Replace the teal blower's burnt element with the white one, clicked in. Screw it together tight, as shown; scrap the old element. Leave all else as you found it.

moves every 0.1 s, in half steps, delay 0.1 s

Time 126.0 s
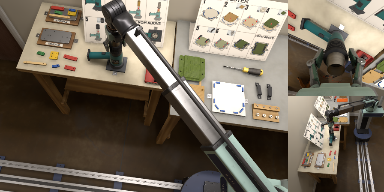C566 R483730408499600502590500545070e500679389

hold
hold
R500500500500502500460
R500500500500510500460
R500500500500552500460
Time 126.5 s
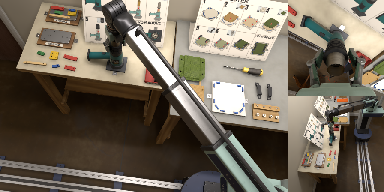C566 R483730408498600502588501548070e500679389

R500500500500598500460
R500500500498638500490
R500500500498656502490
R500500500498662502490
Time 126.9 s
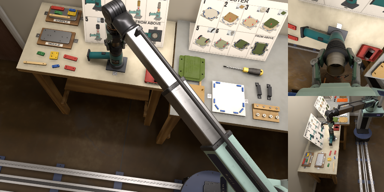C566 R483730408499600502600501509058e500679389

R502500500498664502500
R502500500499664504500
R502500500499664504500
R502500500500664502500
